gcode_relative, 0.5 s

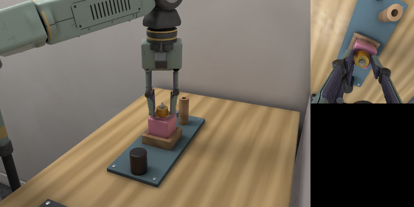R 679 306 104, 0 0 -100, 79 61 0, 35. Camera 1062 -166 388, -59 69 -42, 76 65 -2

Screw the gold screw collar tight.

G91 G1 X-0.2 Y-0.4 Z0.5 A0.1 B0.1 C59.6 S35.2
